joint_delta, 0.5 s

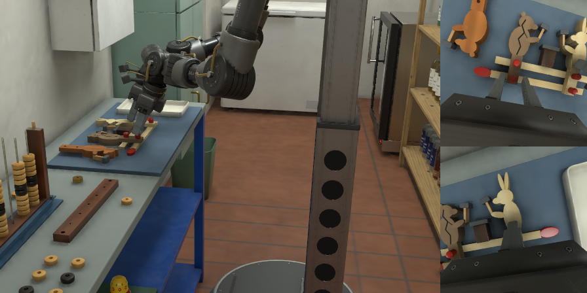R joints 16 -1 -39 72 11 -67 28, 526 -63 48, 38 1 -92, 2 -100 0, 0. L joints 11 10 -49 90 10 -76 42, 455 87 64, 37 1 -93, 2 -100 0, 34. Torso joints 945. Base. Camera -49 1615 606, 16 -92 -35, -98 -17 1

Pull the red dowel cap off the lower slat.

R503493510468490523501500 L499492507470494525499500 T499 B500500500
